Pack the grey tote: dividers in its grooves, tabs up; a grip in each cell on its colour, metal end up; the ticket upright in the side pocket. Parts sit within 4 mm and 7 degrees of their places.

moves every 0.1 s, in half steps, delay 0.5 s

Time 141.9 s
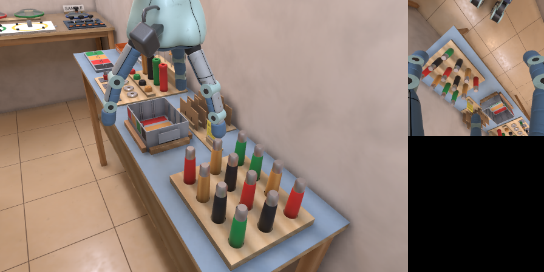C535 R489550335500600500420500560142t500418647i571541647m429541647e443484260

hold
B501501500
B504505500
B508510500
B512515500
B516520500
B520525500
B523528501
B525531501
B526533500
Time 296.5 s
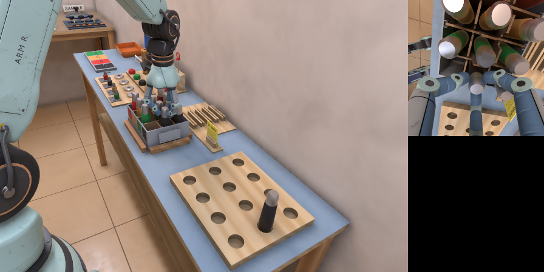C535 R474609434501600501596499527024t500480646i518511646m483510646e443498368

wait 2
R502484499
R504466494
R520450472
R539444448
R553456428
R560474419
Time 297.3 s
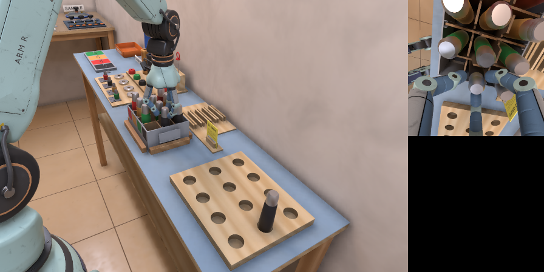C535 R474609435501600501596499527031t500476647i520512646m479512647e443498368

R565488415498500501500
R566496412
R568500410
R566502412
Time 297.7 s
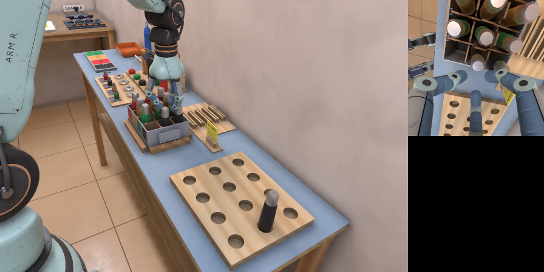C535 R478600429501600501596499527031t500476647i520512646m479512647e442494361

R564504413
R566506411
R568506410
R567506414
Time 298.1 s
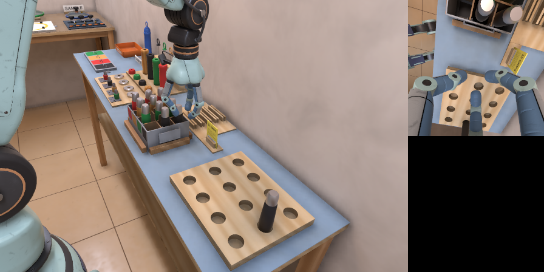C535 R492596411500600501596500527031t500476647i520512646m479512647e442491353

R565506415
R564506413
R564506413497500499500
R565506415
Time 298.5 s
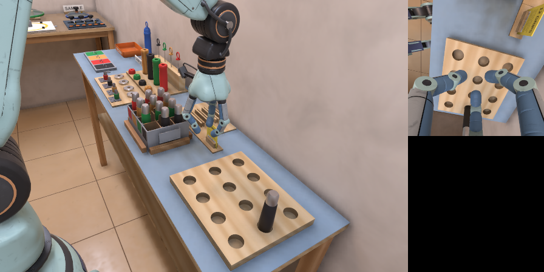C535 R507597391500600501596500527031t500476647i520512646m479512647e444490349

R565508415
R561510421
R544512440
R526512465
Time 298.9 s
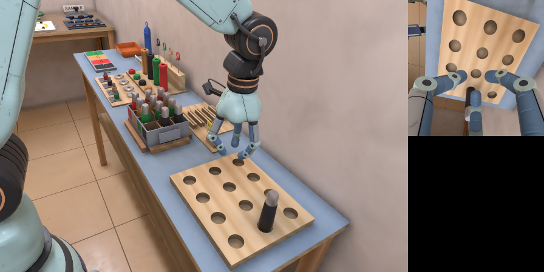C535 R522598373500600501596500527031t500476647i520512646m479512647e450492347

R512508485
hold
R500500500
hold
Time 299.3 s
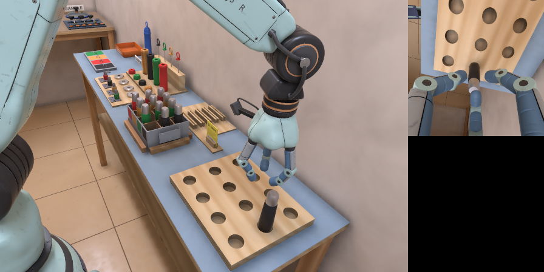C535 R536600354500600500596500527031t500476647i520512646m479512647e460495344

R500502500
R500520500
R500536500t500505500i496497501m505497500
R501536502i492495501
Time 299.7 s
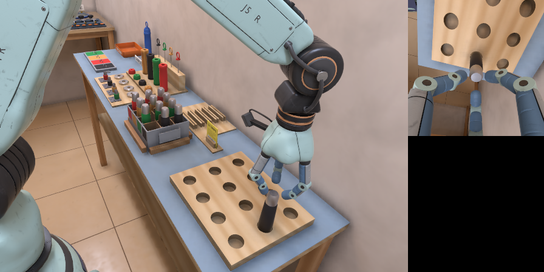C535 R539601350500600500596500527031t500476647i520512646m479512647e463497343

R500526500t500505500i496498500m505497500
R500514500t500505500i495497500m505497500
Rt500505498i494496497m507497497
R500502500t500511494i484491491m515491491
Rt500517490i477486484m523487484
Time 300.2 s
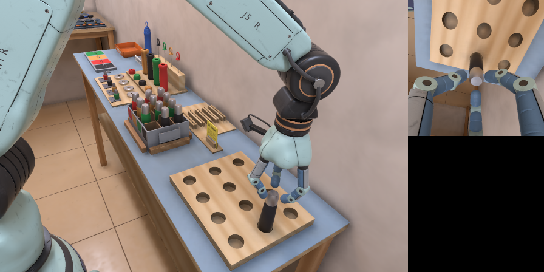C535 R539605350500600500596500527029t500477647i520512646m480511647e465497343

Rt500511494i484491491m515492491
Rt500512494i483491490m516492490
R500496500i483490490
R500482500
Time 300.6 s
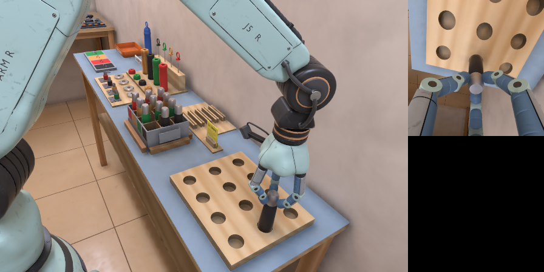C535 R539609350500600500596500527020t500482647i516509648m484509648e466498343

R496468506
R472460529
R446462558
R431466576t500514493i482490489m518491490
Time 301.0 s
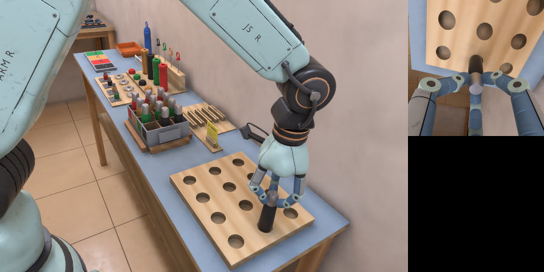C535 R539609350500600500596500527018t500482646i515508646m485508646e466499343

R427472579t500515492i480488487m520490488
R425478580t500517491i477487485m522489486
R427480579t500518491i476486484m523488486
R427480579
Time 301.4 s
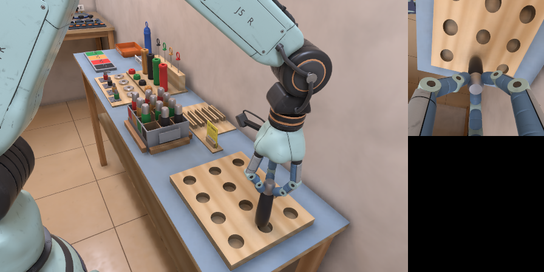C535 R535602354500600500596500527018t500482646i515508646m485508646e462496343

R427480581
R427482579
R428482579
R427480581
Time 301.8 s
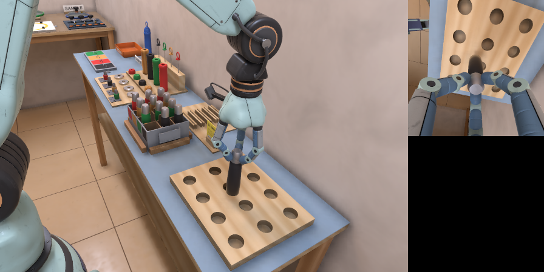C535 R519597371501600500596499527018t500483646i515508646m485508646e449491346

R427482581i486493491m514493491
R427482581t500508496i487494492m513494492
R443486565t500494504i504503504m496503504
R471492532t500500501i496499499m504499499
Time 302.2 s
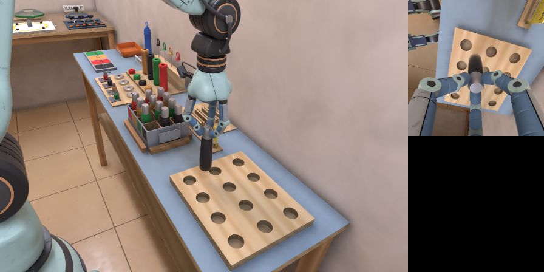C535 R503592388501600499596499527005t500488643i508505643m491505643e440488346

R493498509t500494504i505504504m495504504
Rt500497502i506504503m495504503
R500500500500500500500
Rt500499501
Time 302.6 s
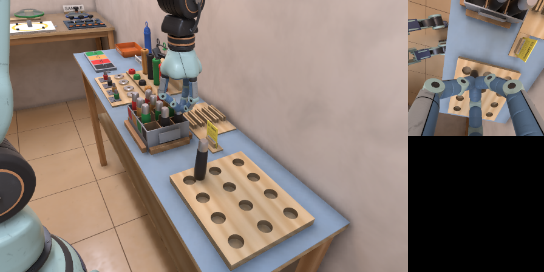C535 R487588405501600499596499527000t500491642i505502642m494502642e435487346

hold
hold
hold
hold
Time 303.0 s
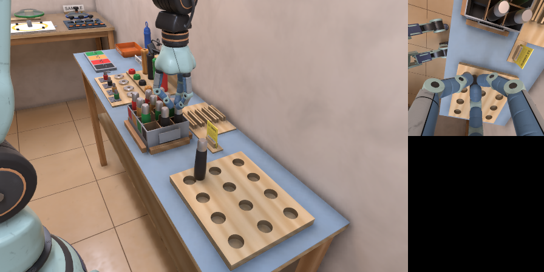C535 R485588407500600500596500527009t500486646i510506646m490506646e435487346

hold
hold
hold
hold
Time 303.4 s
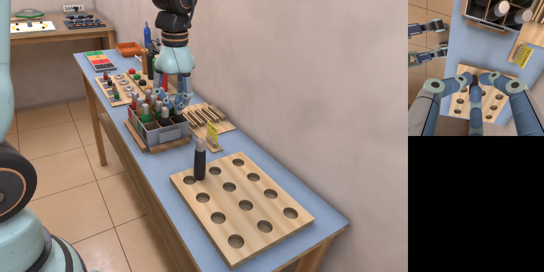C535 R485588407501600500596500527012t500486647i512507646m488507646e435487346

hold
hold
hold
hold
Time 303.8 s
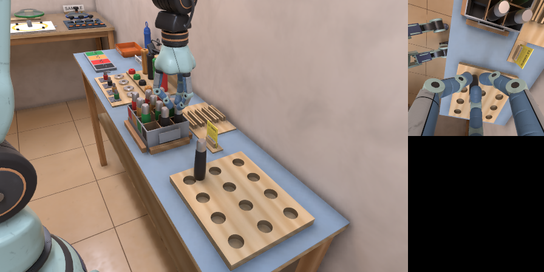C535 R485588407501600500596500527012t500486647i512507646m488507646e435487346

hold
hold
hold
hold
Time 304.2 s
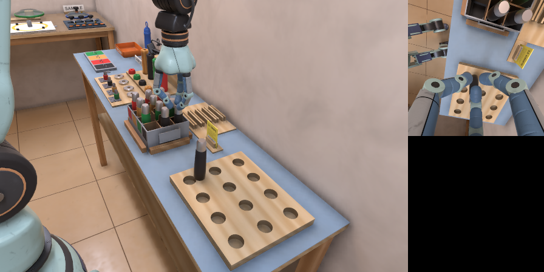C535 R485588407501600500596500527012t500486647i512507646m488507646e435487346

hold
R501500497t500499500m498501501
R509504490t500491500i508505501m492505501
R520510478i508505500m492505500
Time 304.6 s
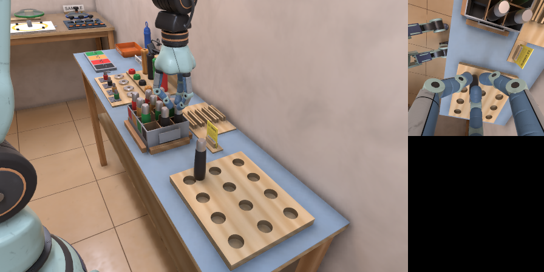C535 R485588407501600500596500527012t500486647i512507646m488507646e435487346

R536520459
R549530442
R555532435
R552530439
R541522454500500500500
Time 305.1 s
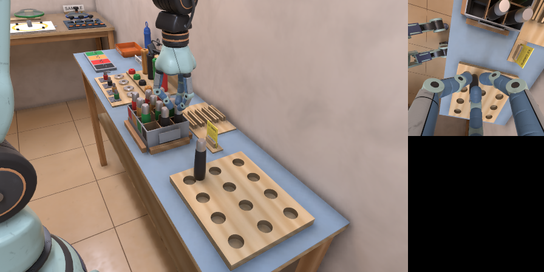C535 R486588406501600500596500527016t500483647i514508647m486508647e435487346

R527514469
R514508485
hold
hold
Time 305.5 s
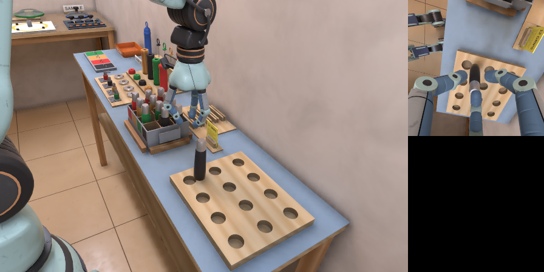C535 R495594395500600500596500527030t500477647i520512646m480512646e437488346

hold
R498522501
R498542501t500506500i496498500m504498500
R500540500
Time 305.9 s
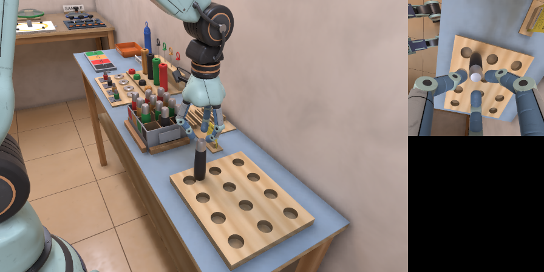C535 R502597388500600500596500527031t500477647i520512646m480512646e440489347

R502526499t500506500i496498500m504498500
R500514500t500505500i496498500m504497500
Rt500501500i499500500m500499500
Rt500508496i490494495m510494495
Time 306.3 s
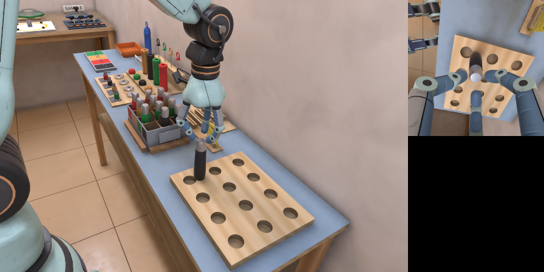C535 R502599388500600500596500527031t500477647i520512646m480512646e441489347

Rt500516491i480488488m520489488
Rt500520489i476485484m525486484
Rt500520489i475485483m525486483
R500496500t500520488i474485482m525485482
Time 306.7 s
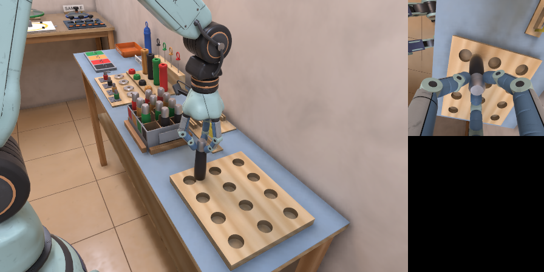C535 R502605388500600500596500527022t500483647i517510647m483510647e444490349

R500484500
R497470503m525486483
R477458525
R456454548
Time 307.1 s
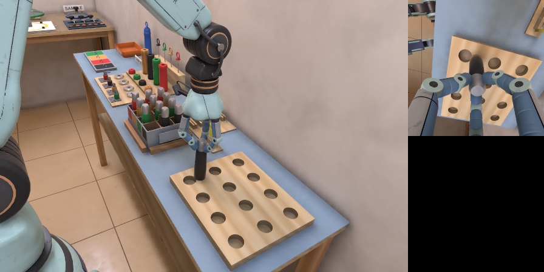C535 R502605388500600500596500527018t500485646i516509646m485509646e444490349

R441458566
R436466572
R434470577
R431472576
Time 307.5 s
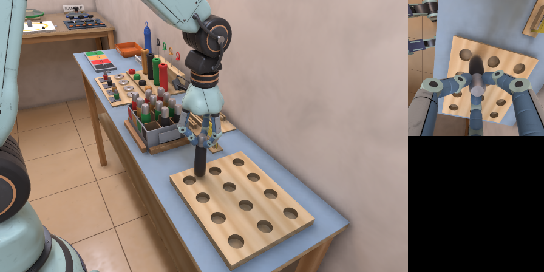C535 R501601389500600500596500527018t500485646i516509646m485509646e442489348

R431474576
R431472576
R435476572
R440480568
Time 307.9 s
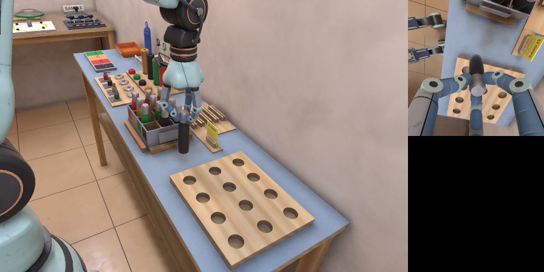C535 R488592403501600500596499527018t500485646i516509646m485509646e437488347

R457490552
R473500531
R488502513
hold
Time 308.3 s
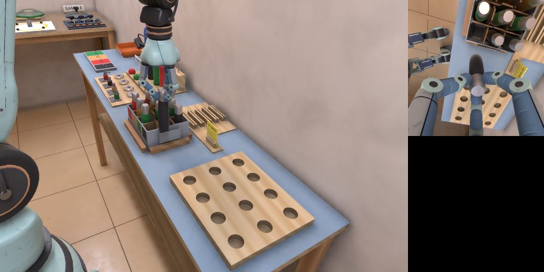C535 R473587419501600500596499527018t500485646i516509646m485509646e435488349

hold
hold
R500526500502500499500
R497552499504500499500
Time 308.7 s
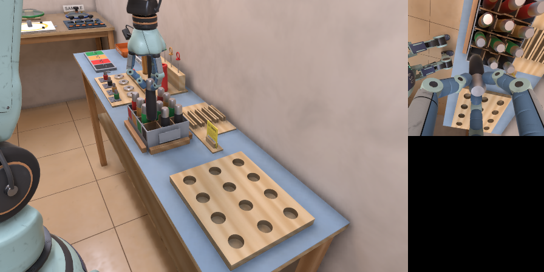C535 R464585429500600500596500527018t500485646i516509646m485509646e435489353

R497576499
R497588499
R500582500
R500562500
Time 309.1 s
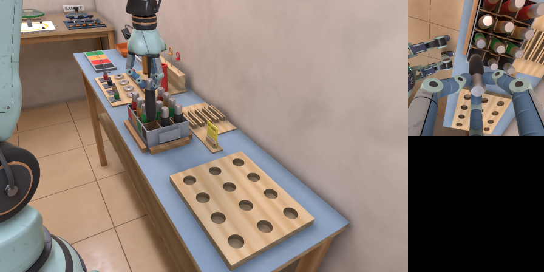C535 R464585429500600500596500527017t500485646i516509646m485509646e435489353

R500538500
R499520498t500515492i479488487m520489488
R500506500t500505498i492496497m507496497
Rt500499500i501500500m499500500
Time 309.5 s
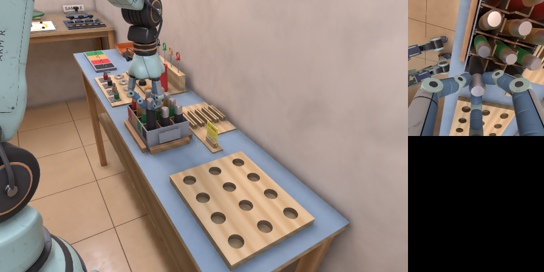C535 R464603429501600501596499527017t500485646i516509646m485509646e437491358

R500500500499500498500t500497500i503502500m497502500
Rt500496500i503502500m497502500
R500500500500500500500
R500500500
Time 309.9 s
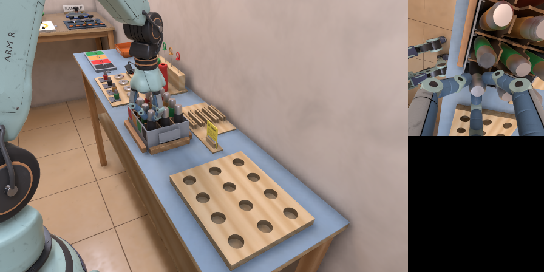C535 R464610429501600502596499527018t500485646i516509646m485509646e439494363

Rt500498500
Rt500498500m499500500
Rt500498500
Rt500498500i501500500m499500500
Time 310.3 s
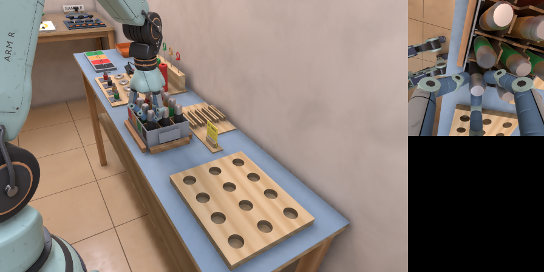C535 R464610429501600501596498527025t500481646i519511646m482511646e439494363

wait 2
R500486500t500504500i496498500m503498500
R504472501
R522456501500494500500t500504500i496498500m504498500
R543448502498490501500i497498499m503498499
R570466505498488501500t500510496i487492494m513493494
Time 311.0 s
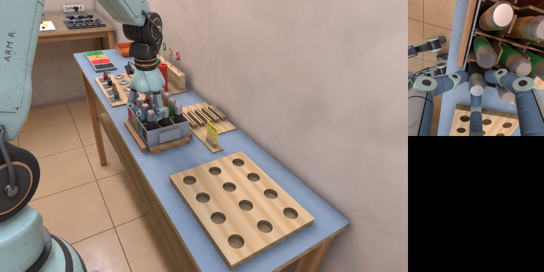C535 R464610429501600502596498527030t500477646i520512646m480511646e439494363

R587494507500486500500t500503499i495497498m504498498
R594514507500486500500t500508496i489494494m510494494
R595524504500486500500t500496503i506504504m494503504
R593530505498488501500i507504504
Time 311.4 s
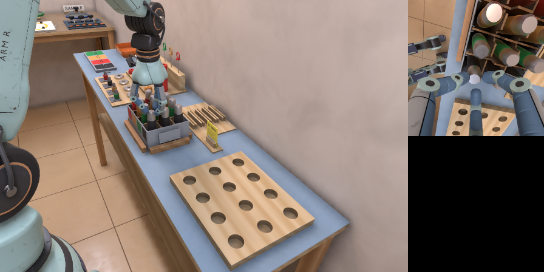C535 R467603429501600502595498530022t500481646i516510646m484509646e438493360

R593532505497488499500
R589534506499486498500
R578532504501488497500t500499500
R556528503499492498500
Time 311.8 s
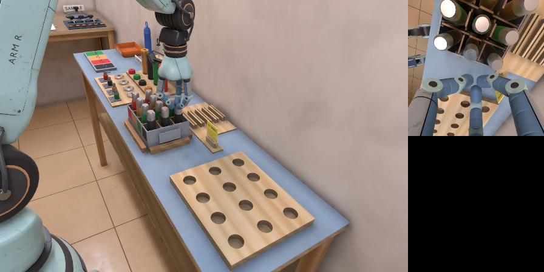C535 R485602430500600501592499539003t500488643i507504642m492504642e444496364

R533522503500494500500
R513512502
hold
hold
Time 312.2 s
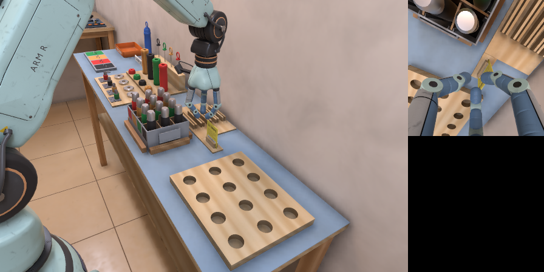C535 R505609432500600500588500548018t500483647i515509647m485508647e455504371

hold
R500516500
R500532500t500505500i495497500m505497500
R500534500
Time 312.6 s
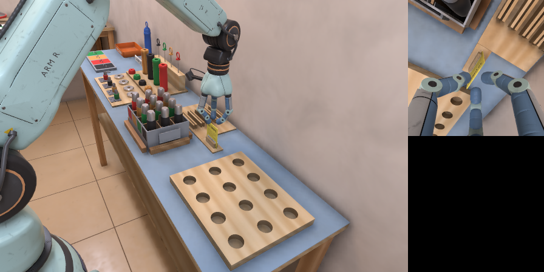C535 R511613432499600500586501551019t500482647i515509647m485508647e460509374

R500524500t500505500i495497500m505497500
R498512501t500505500i495497500m505497500
Rt500505500i495497500m505497500
R500500500t500505500i495497500m506497500
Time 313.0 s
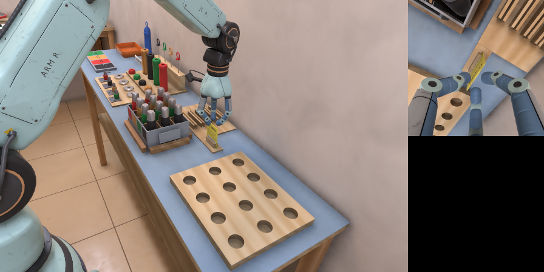C535 R511615432500600500586500551018t500483647i515509647m485508647e461509374

Rt500502499i498498498m503498498
Rt500508495i491494493m510493493
Rt500514491i483489487m517489487
Rt500518489i480487485m520487484
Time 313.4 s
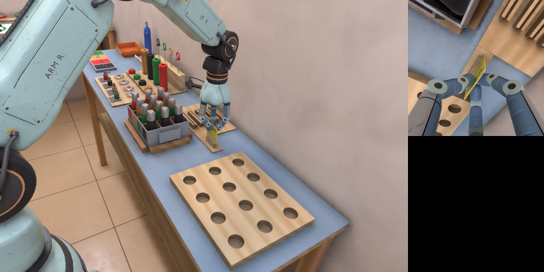C535 R511619432500600500586500551005t500489647i509505647m491505647e462511376

hold
R500498500
R500484500i480488485m520488485
R500470500499498498500
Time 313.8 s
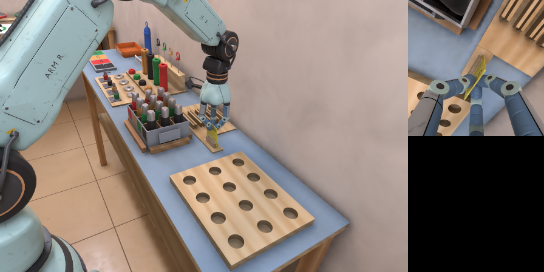C535 R511619432500600500586500551000t500491647i506504646m494504647e462511376

R498464501499488498500
R496464499500476500500
R496464499502468499500
R491466499502466499500
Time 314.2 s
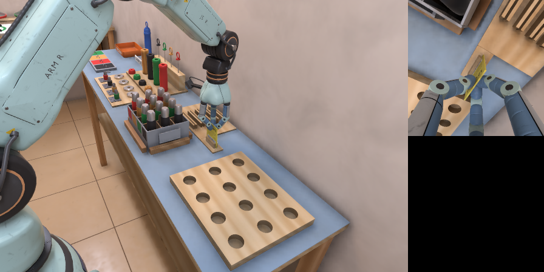C535 R511619432500600500586500551000t500491646i506504646m495504646e462511376

R484470497501464502500
R480474499501464502500
R478476497500462500500
R473478497500464500500
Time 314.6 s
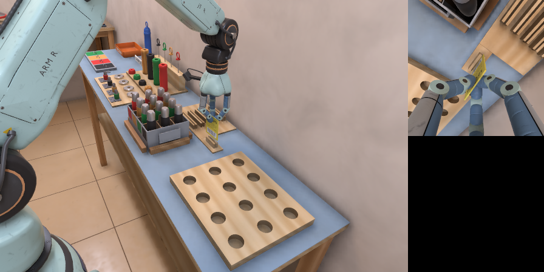C535 R510611432501600500579499561000t500491646i506504646m495504646e460508374

R471482496501464502500
R471486496503464501500
R469490496502464499500
R467492497500464500500
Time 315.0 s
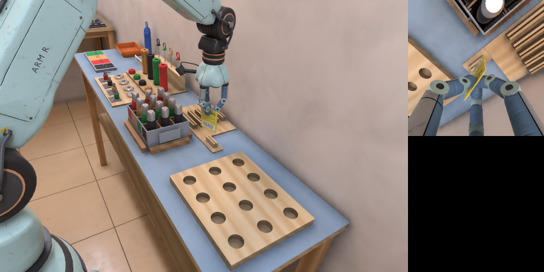C535 R507605432500600501560499580000t500491646i506504646m495504646e457505371

R467492497501464502500
R466494495501464502500
R466496495501464502500
R465496498501462502500
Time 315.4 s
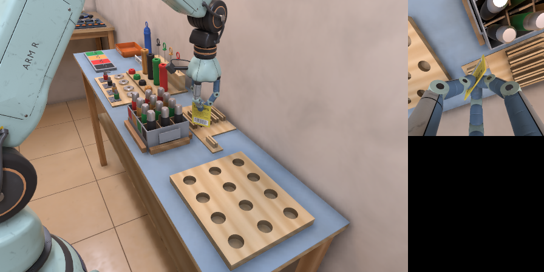C535 R501601431500600503536498593000t500491646i506504646m495504646e453501368

R467498497501464502500
R467500497501464502500
R466500495501464502500
R466502495501464502500
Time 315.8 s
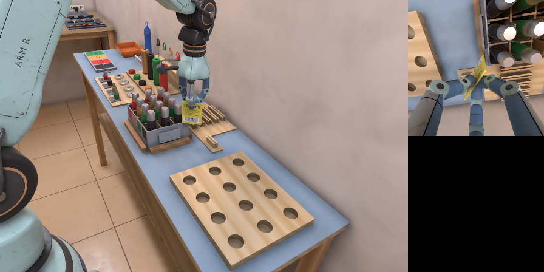C535 R493600430498600502509498600000t500491646i506504646m495504646e449498365

R469508496501464502500
R471512497501464502500
R480518499500470500500
R489520500502476499500
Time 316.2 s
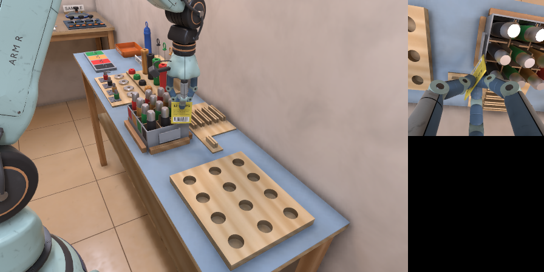C535 R486599429497600503481497598000t500491646i506504646m495504646e446496363

R496512499
R497504499500496500500
hold
R500500500
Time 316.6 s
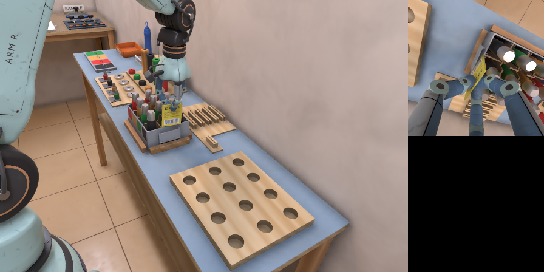C535 R480601428495600502456496590000t500491646i506504646m495504646e444495362

hold
R499502504496500499500
R498504507490500497500
R496506508
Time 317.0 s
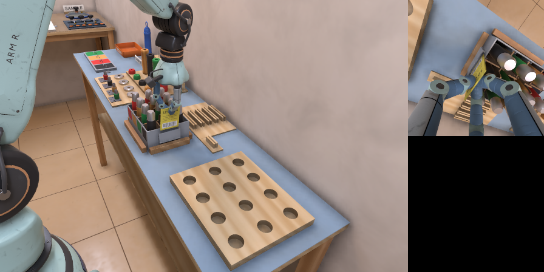C535 R478603428495600502449496586000t500491646i506504646m495504646e443495363

R499508503
R497512499
R497516499501498497500
R497522499506500498500
R497526497510500499500
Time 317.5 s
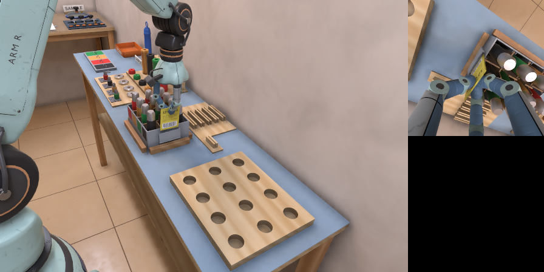C535 R478604428496600499449499586000t500491646i506504646m495504646e444496364

R496526495513500502500
R499522496512500504500
R502512499508500504500
hold
